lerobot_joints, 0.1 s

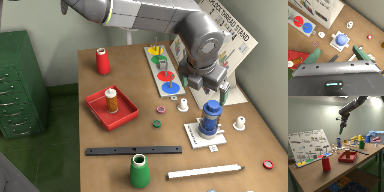R joints 28 42 66 12 55 146, 612 -329 204, 34 1 -94, -1 -100 -1, 110. Torso joints 476. Base. Camera 75 -550 703, 57 46 -68, 63 -78 -1
{"j1.pos": 28.5, "j2.pos": 42.3, "j3.pos": 66.0, "j4.pos": 12.1, "j5.pos": 54.9, "j6.pos": 146.5, "grip.pos": 100, "t1.pos": 475.9, "forward.pos": 0.0, "left.pos": 0.0, "turn_left.pos": 0.0}

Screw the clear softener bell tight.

{"j1.pos": 30.4, "j2.pos": 37.0, "j3.pos": 74.4, "j4.pos": 21.4, "j5.pos": 45.6, "j6.pos": 137.0, "grip.pos": 100, "t1.pos": 475.8, "forward.pos": 0.0, "left.pos": 0.0, "turn_left.pos": 0.0}
